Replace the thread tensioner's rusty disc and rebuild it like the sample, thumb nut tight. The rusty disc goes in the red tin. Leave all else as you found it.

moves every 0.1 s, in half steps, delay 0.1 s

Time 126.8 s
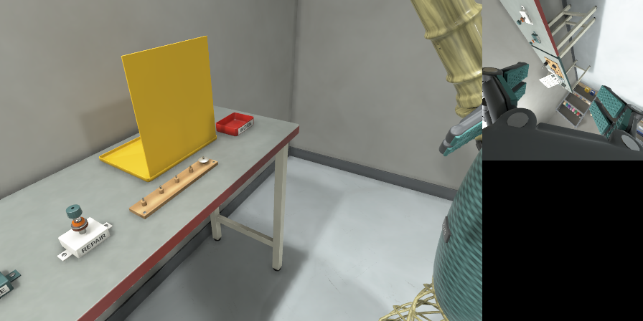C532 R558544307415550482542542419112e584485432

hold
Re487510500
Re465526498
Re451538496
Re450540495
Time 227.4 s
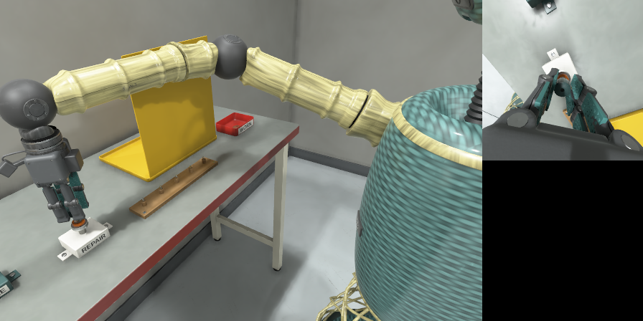C532 R405598372500600500486500599025e489543459

R502500499500604500500
R502500499500584500500
R501500498500556500500
R501500498500540500500
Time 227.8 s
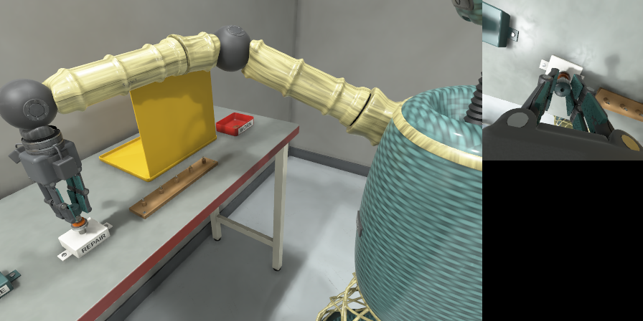C532 R405598373500600500552500586025e490538457

R501500498500534500500
R501500498500534500500
R501500498500534500500
R501500498500548500500
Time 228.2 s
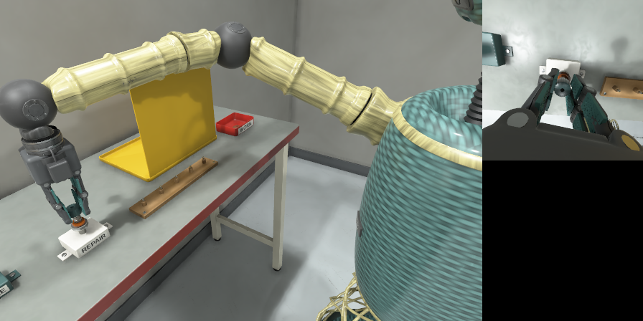C532 R405598373500600500573500569025e491535456

R501500498500576500500
R501500498500596500500e512466482
R501500498500602500500
R501500498500604500500
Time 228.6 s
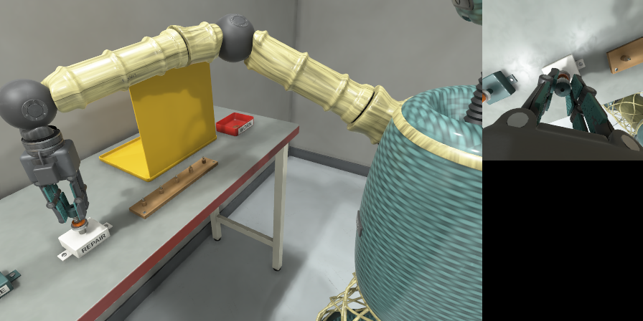C532 R405598373500600500599500516025e493531454

R499500498500606500500
R499500498500610500500
R499500498500610500500e515460471
R499500498501596502500
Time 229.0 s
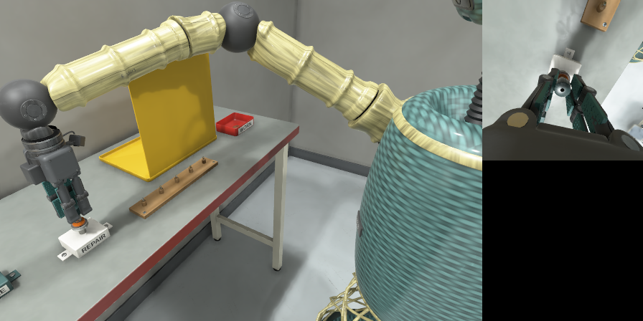C532 R406598372500600500579499439025e495524450

R499500498502554501500
R498500499500504500510
R498500499500446500500
R499500498500406500500
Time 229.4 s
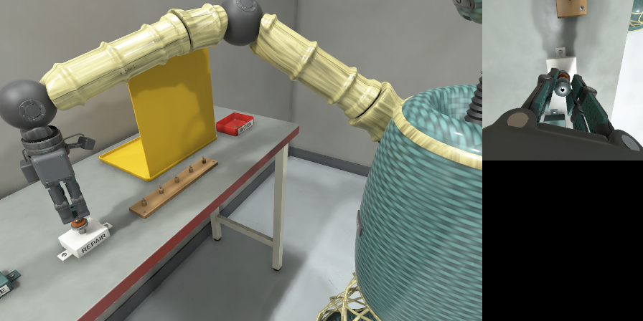C532 R405598372500600500561500421033e497519447

R500500500500392500500
R501500502500392500500
R500500500500392500500e488530518
R500500500500394500500
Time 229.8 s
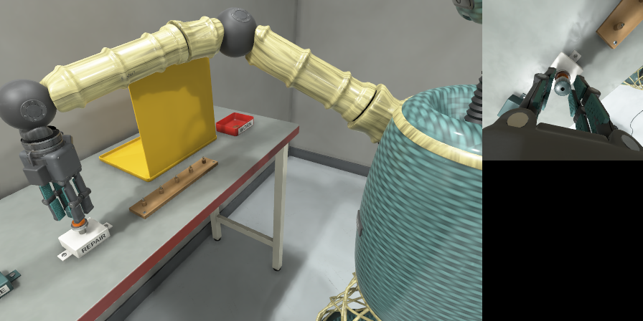C532 R405598372500600500599500489035e494527452

R500500500500396500500
R500500500500396500500
R499500498500396500500
R502500499500396500500
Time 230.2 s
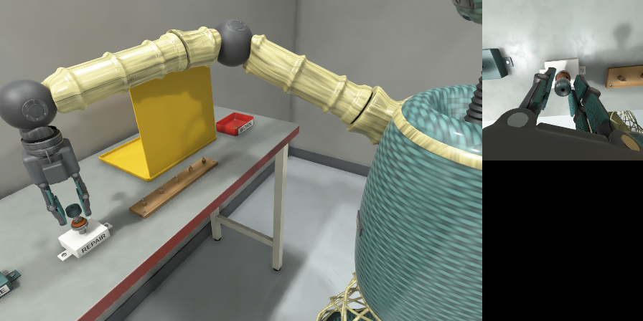C532 R405598372500600500577500564035e492534456

R502500499500396500500
R500500500500396500500
R499500498501394498500
R499500498502396499500
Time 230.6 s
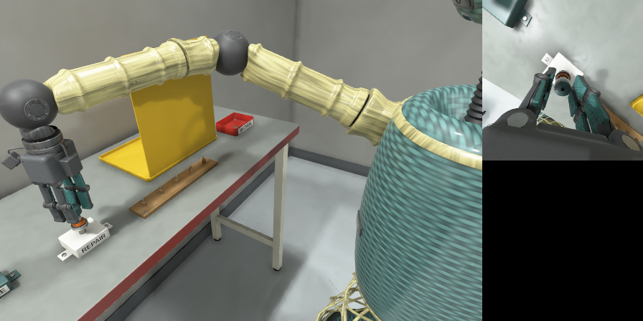C532 R405598372500600500508500600035e489541459

R499500498500428500500
R502500499500470500500
R502498499500494500500
hold
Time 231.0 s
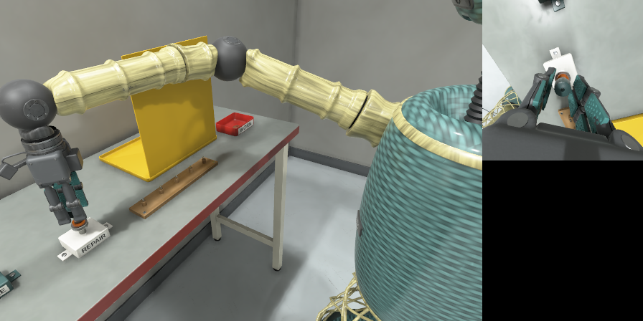C532 R405598372500600500466500594035e488544459

R500500500500502500477
R500500500500532500500e505484495
R500500500500574500500
R500498500500598500500
